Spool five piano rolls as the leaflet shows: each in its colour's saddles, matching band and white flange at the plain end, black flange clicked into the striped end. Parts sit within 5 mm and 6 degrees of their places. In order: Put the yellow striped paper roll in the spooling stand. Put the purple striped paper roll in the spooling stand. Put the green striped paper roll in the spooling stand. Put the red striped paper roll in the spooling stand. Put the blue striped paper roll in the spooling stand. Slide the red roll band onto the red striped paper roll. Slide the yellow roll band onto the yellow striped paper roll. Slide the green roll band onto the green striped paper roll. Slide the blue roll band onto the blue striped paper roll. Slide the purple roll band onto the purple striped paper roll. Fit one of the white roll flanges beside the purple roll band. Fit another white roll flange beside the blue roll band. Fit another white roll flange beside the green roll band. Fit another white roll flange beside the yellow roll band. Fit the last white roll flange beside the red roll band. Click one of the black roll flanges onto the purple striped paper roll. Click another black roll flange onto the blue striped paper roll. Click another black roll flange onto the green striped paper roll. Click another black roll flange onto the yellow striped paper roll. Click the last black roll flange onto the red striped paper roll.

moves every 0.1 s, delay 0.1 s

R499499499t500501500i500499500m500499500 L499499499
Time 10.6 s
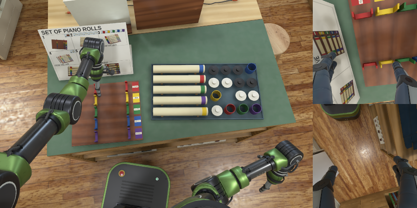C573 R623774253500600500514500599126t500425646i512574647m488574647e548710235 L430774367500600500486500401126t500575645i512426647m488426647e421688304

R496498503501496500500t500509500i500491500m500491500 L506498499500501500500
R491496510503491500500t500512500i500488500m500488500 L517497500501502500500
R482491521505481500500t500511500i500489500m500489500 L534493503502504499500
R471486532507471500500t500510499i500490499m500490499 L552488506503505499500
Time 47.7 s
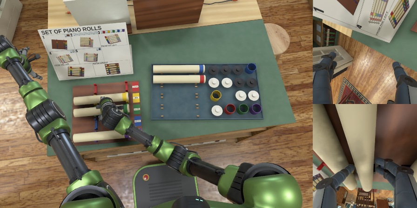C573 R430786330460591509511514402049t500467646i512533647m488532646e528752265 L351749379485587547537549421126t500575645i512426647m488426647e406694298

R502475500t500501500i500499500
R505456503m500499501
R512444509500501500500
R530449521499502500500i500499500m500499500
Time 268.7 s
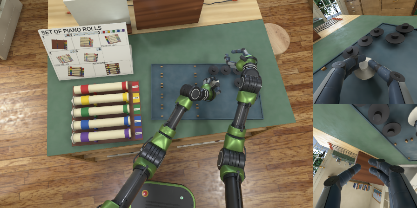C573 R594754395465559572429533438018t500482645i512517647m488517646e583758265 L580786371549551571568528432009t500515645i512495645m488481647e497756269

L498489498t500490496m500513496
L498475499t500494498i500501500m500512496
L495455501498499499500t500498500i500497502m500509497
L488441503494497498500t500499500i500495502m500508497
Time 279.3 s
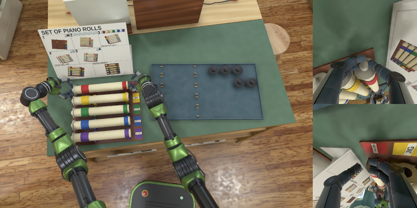C573 R468784371443573538487538408017t500482645i512517647m488516647e535763256 L386788360543589517521472594015t500517645i512492645m488478647e410755265

R500499499500500500500 Lt500510501m500501500
Lt500509501i500494501m500502500
R501498499 L501497499
R507493500 L496492499
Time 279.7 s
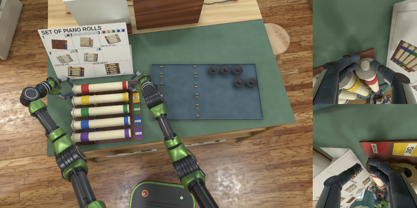C573 R468784371443573538487538408017t500482645i512517647m488516646e535763256 L386788360543589517521472594029t500524645i512480646m488477647e410755265

R514485501500500501500t500496500i500504500m500505500 L490484498t500505501i500499500
R524470503497503504500t500495500i500505500m500506500 L488472497t500502501
R532458506492506509500m500505500 L489462497t500496500
R544461510485511518500m500502500 L493462498t500494500
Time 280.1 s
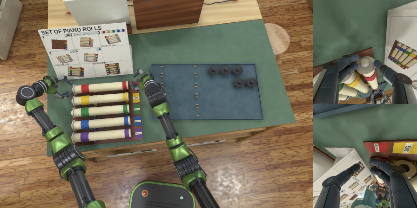C573 R473779372442572538484536408025t500479645i512520647m488521647e537763257 L383783360543589516521472594034t500529646i512479646m488478647e408752266

R555474513479516526500 L496468498
R565486515474520531500 L498480498
R569491515472522534500 L500489498
R571492513472523534500
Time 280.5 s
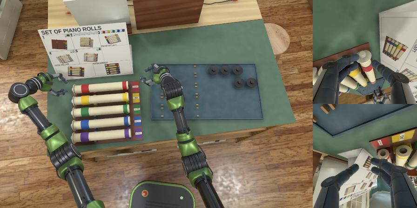C573 R489770376430563533462507408027t500477645i512522647m488522647e544762261 L381774359543589516521472594028t500524645i512478646m488478647e406748267

R571493511472523534500
R572493509472524534500
R572493507472524534500 L501498499
R573493506472524534500
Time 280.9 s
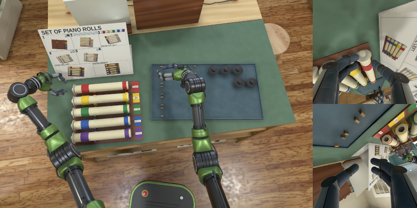C573 R511768380418544537446462425028t500477645i512522647m488522647e556761264 L381774359543589516521472594028t500523645i512478646m488478647e406748267

R572493505472524533500
R571493503472525533500
R570494502472526533500
R569494501472527532500
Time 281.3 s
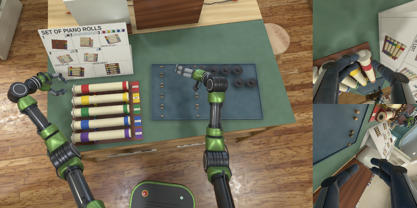C573 R534766382417526549451424457028t500477645i512522647m488522647e568762264 L381773359543589516521472594028t500523645i512478646m488478647e406748267

R568495501473527532500
R566495502473528531500
R565497502473529531500
R564497502473530530500
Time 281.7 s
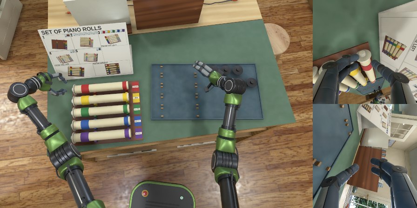C573 R555764384427516567475403496028t500477645i512522647m488522647e577762263 L381773359543589516521472594028t500523645i512478646m488478647e406748267

R564498501474531529500
R565499501475532529500
R565500499475532529500
R567501497476533529500
